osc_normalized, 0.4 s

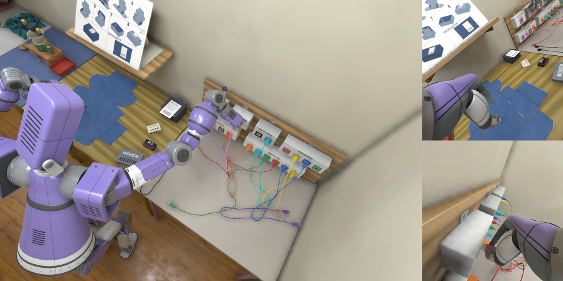R 572 -625 238, 21 -14 -97, -38 -92 5, 3, tips 16 35 124, 16 59 126, 7 45 63, -10 44 56. L 458 220 264, 0 -1 -100, -82 57 -1, 15, tips 15 -25 124, 15 -68 125, 6 -43 75, -10 -40 67. Base. Camera -157 -547 1251, 51 2 -86, 21 -97 10

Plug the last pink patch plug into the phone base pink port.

[0.044, 0.002, -0.005, 0.000, 0.000, 0.000, 0.99, 0.011, 0.038, -0.023, 0.008, -0.030, -0.026, 0.000, 0.000, 0.000, 0.000, 0.000, 0.000, 0.000, 0.000, 0.000, 0.000, 0.000, 0.000, 0.67, 0.000, 0.000, 0.000, 0.000, 0.000, 0.000, 0.000, 0.000, 0.000, 0.000, 0.000, 0.000, 0.000, 0.000, 0.000]
